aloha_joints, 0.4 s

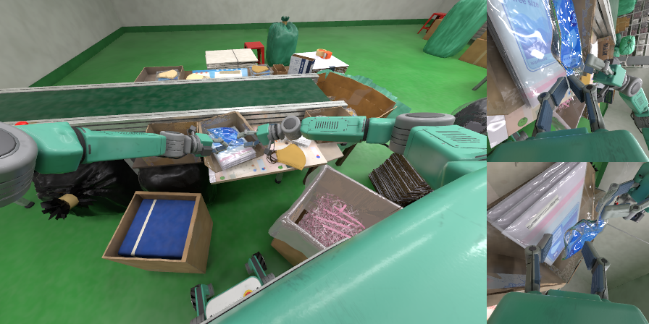R joints 56 56 99 90 -49 -17 14, 601 -262 739, 53 71 -46, 16 44 88, 52. L joints 90 -5 46 62 36 -18 156, 585 -169 757, 15 -83 -53, 9 -52 85, 3. Torso joints 235. Base. Head -25 50. Camera 114 -36 1234, 58 -27 -77, -42 -91 0
[1.579, -0.087, 0.809, 1.083, 0.625, -0.321, 2.725, 0.02, 0.978, 0.983, 1.721, 1.580, -0.852, -0.303, 0.253, 0.45, 0.235, 0.000, 0.000, 0.000, -0.436, 0.871]

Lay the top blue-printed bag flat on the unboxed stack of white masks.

[1.579, -0.087, 0.809, 1.083, 0.625, -0.321, 2.725, 0.00, 0.977, 0.982, 1.723, 1.577, -0.849, -0.305, 0.250, 0.00, 0.235, 0.000, 0.000, 0.000, -0.436, 0.871]
